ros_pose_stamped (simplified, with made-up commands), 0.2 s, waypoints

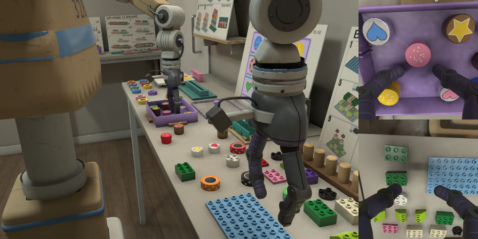R 312 -330 118, 0 0 -100, 0 100 0, 43, tips 0 -30 146, 0 29 146. L 355 369 23, 0 0 -100, 0 100 0, 37, tips 0 27 146, 0 -26 147. Base. Camera 111 -656 363, 23 91 -33, 96 -26 -5
right_pose: {position: {x: 0.3125, y: -0.3303, z: 0.1175}, orientation: {x: 0.000, y: 1.000, z: 0.001, w: 0.000}}
right_gripper: {position: 0.0429}
right_thumb: {thumb_x: 0.0000, thumb_y: -0.0304, thumb_z: 0.1463}
right_index: {index_x: 0.0000, index_y: 0.0291, index_z: 0.1463}
left_pose: {position: {x: 0.3554, y: 0.3685, z: 0.0229}, orientation: {x: 0.000, y: 1.000, z: -0.001, w: 0.001}}
left_gripper: {position: 0.0371}
left_thumb: {thumb_x: 0.0000, thumb_y: 0.0272, thumb_z: 0.1460}
left_index: {index_x: 0.0000, index_y: -0.0265, index_z: 0.1467}
base: {forward: 0.0000, left: 0.0000, turn_left: 0.000}

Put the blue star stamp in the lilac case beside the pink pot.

right_pose: {position: {x: 0.3124, y: -0.3301, z: 0.1177}, orientation: {x: 0.000, y: 1.000, z: 0.001, w: 0.001}}
right_gripper: {position: 0.0432}
right_thumb: {thumb_x: 0.0000, thumb_y: -0.0297, thumb_z: 0.1455}
right_index: {index_x: 0.0000, index_y: 0.0294, index_z: 0.1464}
left_pose: {position: {x: 0.3552, y: 0.3691, z: 0.0227}, orientation: {x: -0.001, y: 1.000, z: 0.000, w: 0.002}}
left_gripper: {position: 0.0373}
left_thumb: {thumb_x: 0.0000, thumb_y: 0.0269, thumb_z: 0.1460}
left_index: {index_x: 0.0000, index_y: -0.0266, index_z: 0.1467}
